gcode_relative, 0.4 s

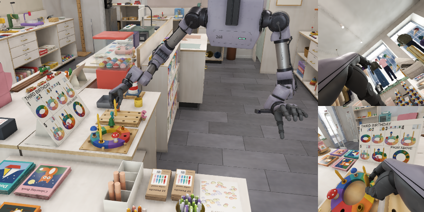R 458 -522 141, 57 28 -77, 31 -94 -11, 1, tips 15 35 124, 21 58 126, 5 44 69, -11 41 62, -27 39 56. L 602 333 269, 84 30 -45, -42 -16 -89, 96, tips 15 12 123, 26 -105 124, 5 -106 125, -16 -106 122, -40 -102 103. Base. Camera 1654 290 779, -83 -38 -41, -42 91 -1

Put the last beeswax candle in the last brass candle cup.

T1 G91 G1 X17.0 Y41.2 Z-34.1 A0.2 B-0.3 C4.6 S0.5
